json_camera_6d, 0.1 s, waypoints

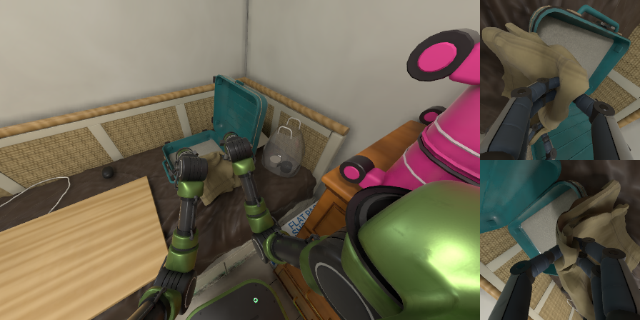R -67 -36 774, -25 30 92, 9 95 -28, 2, tips 0 -2 142, 12 20 144, -12 14 148. L -203 23 711, -7 22 97, -64 -76 13, 3, tips 0 12 146, 12 -7 147, -12 -10 146. Base. Head -24 44. Camera 725, 0 -72 -70
{"right": {"position": [-0.067, -0.036, 0.774], "rotation": [0.963, -0.016, 0.268, 0.094, 0.955, -0.282], "gripper": 0.002, "thumb": [0.000, -0.002, 0.142], "index": [0.012, 0.020, 0.144], "middle": [-0.012, 0.014, 0.148]}, "left": {"position": [-0.203, 0.023, 0.711], "rotation": [-0.766, 0.613, -0.193, -0.639, -0.758, 0.129], "gripper": 0.003, "thumb": [0.000, 0.012, 0.146], "index": [0.012, -0.007, 0.147], "middle": [-0.012, -0.010, 0.146]}, "base": [0.000, 0.000, 0.000], "head": [-0.420, 0.768]}

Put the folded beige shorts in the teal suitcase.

{"right": {"position": [-0.094, -0.045, 0.824], "rotation": [0.966, -0.010, 0.259, 0.090, 0.950, -0.299], "gripper": 0.000, "thumb": [0.000, 0.019, 0.129], "index": [0.012, 0.007, 0.140], "middle": [-0.012, -0.015, 0.134]}, "left": {"position": [-0.231, 0.013, 0.760], "rotation": [-0.771, 0.610, -0.182, -0.634, -0.760, 0.144], "gripper": 0.000, "thumb": [0.000, -0.019, 0.128], "index": [0.012, 0.018, 0.133], "middle": [-0.012, 0.013, 0.134]}, "base": [0.000, 0.000, 0.000], "head": [-0.410, 0.771]}
